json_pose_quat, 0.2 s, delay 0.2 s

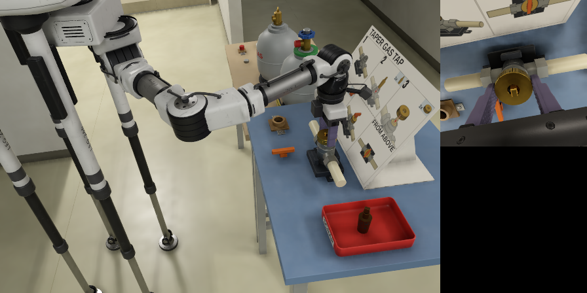R 808 -102 107, 1 0 -100, 25 -97 1, 51. Base. Camera 683 -939 784, -16 75 -64, 99 12 -10
{"arm": {"position": [0.808, -0.102, 0.107], "rotation": [0.002, 0.992, 0.128, 0.005], "gripper": 0.051}, "base": [0.000, 0.000, 0.000]}

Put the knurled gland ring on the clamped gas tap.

{"arm": {"position": [0.809, -0.103, 0.099], "rotation": [-0.004, 0.959, -0.282, 0.005], "gripper": 0.041}}
